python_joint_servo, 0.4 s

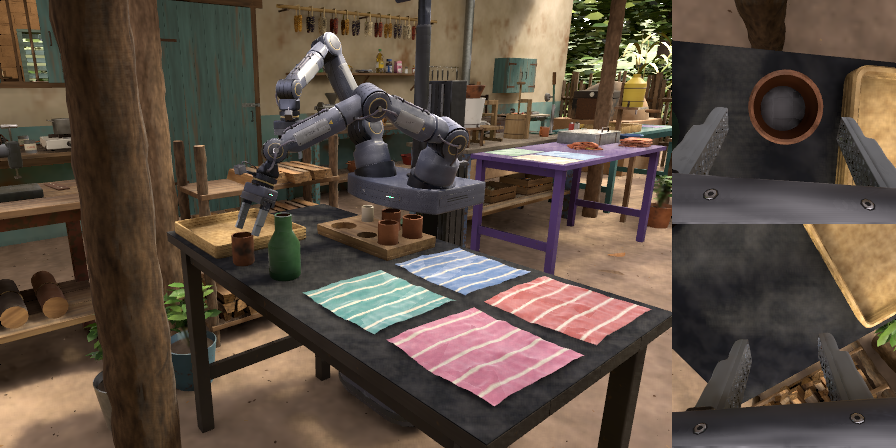R joints -2 18 10 107 -26 62 -35, 419 -190 242, 0 0 -100, 87 -50 0, 51. L joints -12 72 -2 47 -31 43 26, 741 80 100, 42 0 -91, 0 -100 0, 83. Torso joints 539. Base. Camera 1348 1259 480, -59 -76 -27, -79 62 -1
right.servo_j([-0.041, 0.323, 0.170, 1.859, -0.453, 1.084, -0.605])
right.gripper.move(0.051)
left.servo_j([-0.203, 1.257, -0.038, 0.819, -0.543, 0.751, 0.459])
left.gripper.move(0.083)
torso.move(0.539)
base.move(0.000, 0.000, 0.000)

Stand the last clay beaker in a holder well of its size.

right.servo_j([-0.040, 0.323, 0.170, 1.858, -0.452, 1.084, -0.605])
left.servo_j([-0.197, 1.279, -0.036, 0.792, -0.542, 0.753, 0.452])
